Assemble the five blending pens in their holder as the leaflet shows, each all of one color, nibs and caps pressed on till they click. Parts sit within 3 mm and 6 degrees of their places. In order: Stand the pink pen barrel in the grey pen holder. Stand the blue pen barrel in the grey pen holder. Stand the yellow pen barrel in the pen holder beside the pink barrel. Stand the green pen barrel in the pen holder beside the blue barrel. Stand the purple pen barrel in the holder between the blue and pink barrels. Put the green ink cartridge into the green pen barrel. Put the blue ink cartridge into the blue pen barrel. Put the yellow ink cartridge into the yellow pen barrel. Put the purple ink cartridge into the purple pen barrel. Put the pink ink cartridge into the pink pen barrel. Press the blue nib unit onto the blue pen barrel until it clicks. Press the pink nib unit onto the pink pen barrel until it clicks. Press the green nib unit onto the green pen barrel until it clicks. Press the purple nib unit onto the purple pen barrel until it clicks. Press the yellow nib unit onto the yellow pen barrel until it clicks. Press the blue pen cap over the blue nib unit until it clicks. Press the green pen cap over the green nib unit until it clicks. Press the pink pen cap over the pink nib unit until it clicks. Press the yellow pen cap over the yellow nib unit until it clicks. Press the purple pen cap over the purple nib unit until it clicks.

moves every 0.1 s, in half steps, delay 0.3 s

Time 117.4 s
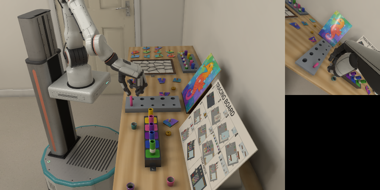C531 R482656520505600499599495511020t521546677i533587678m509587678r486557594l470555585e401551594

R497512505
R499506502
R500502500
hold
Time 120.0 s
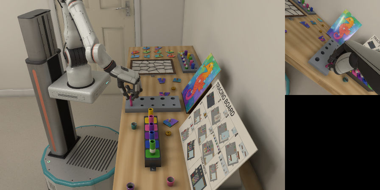C531 R478670530504600501599496513004t521552677i534577679m509578679r486557594l470555585e401551595

R500490500m500495497r500500496l501501496
R500478500t501510497m500495498r500500496l501501496
R500456500r500500496
R501432498r500501496l500501497
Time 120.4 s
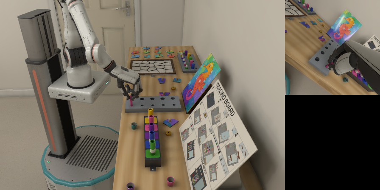C531 R478670530504600501599496513001t521555676i534577678m508578678r486557590l470556581e401551595

R504412490r499501496l500501497
R509406478
R520408461r499501497l500501497
R530422441
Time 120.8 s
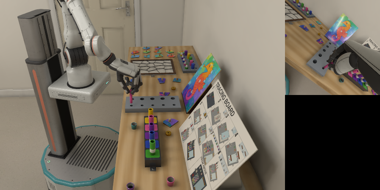C531 R479658530504600501599496513001t522555676i534577678m509578678r486557585l470557577e398551600

R538442425503498499500
R542462413r500502498l500501499
R544480407
R545492405498502499500
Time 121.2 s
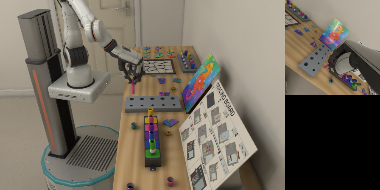C531 R484640520504600501599496513001t522555676i534577678m509578678r486558581l469559573e399551598

R548502405r500502499
R548508405
R543514412498500496500
R538520425
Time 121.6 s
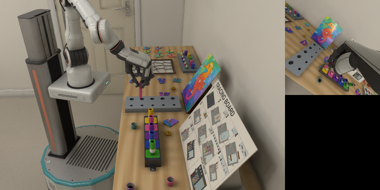C531 R493636500504600502599496513001t522555676i534577678m509578678r486560580l469560573e409554580

R527524446
R515522469
R505516489
R501508498
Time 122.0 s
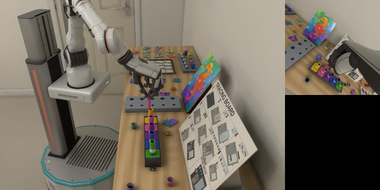C531 R502640482505600502599495514001t522555676i534577678m509578678r486561579l469560573e418561563

R500504500
hold
hold
hold
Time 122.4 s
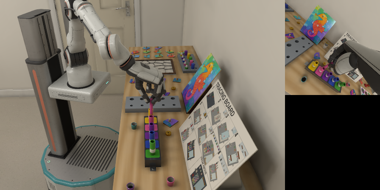C531 R503643479505600501599495513001t522555676i534577678m509578678r486561579l469560573e420564559

R499500502
R499506502498500499500
R497510501
R497510501
R497510501
R499510502
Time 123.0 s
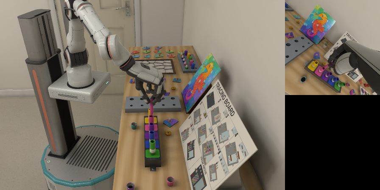C531 R503643479506600501599494513001t522555676i534577678m509578678r486561579l469560573e420563559

R499508502
R499508502
R499506502
hold
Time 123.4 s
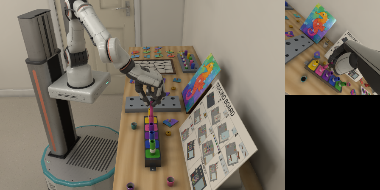C531 R503646479506600500599494513001t522555676i534577678m509578678r486561579l469560573e420564558

hold
R498518503
R498542503
R499556502
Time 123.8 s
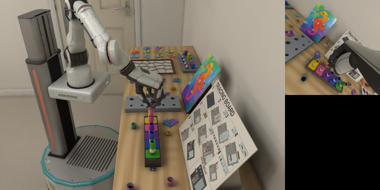C531 R503648479506600500599494513001t522555676i534577678m509578678r486561579l469560573e420564558

R500550500
R499534502
R499516502
hold
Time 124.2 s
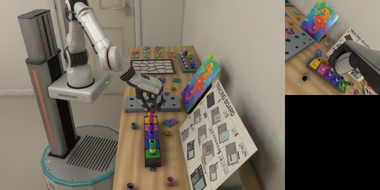C531 R503654479506600501599494513001t522555676i534577678m509578678r486561579l469560573e421565557

hold
Rt500505499i499497499m500497499
Rt500501500i500499500m500499500
Rt500499500i500501500m500501500
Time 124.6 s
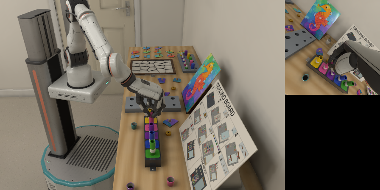C531 R503660479506600500599494513001t522555676i534577678m509577678r486561579l469560573e422566555

Rt500499500i500502500m500502500
Rt500498500i500503500m500503500
Rt500497500i500503500m500504500
Rt500491500i500511500m500511500r500498505l501497503
